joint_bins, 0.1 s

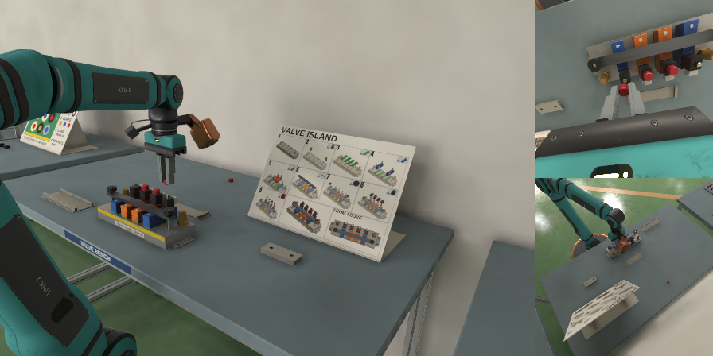R joints -8 -27 123 0 84 21, 378 42 151, 0 0 -100, 23 97 0, 17. Camera -385 -568 469, 88 37 -31, 40 -92 4

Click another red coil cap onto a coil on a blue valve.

128 128 131 128 125 128 19
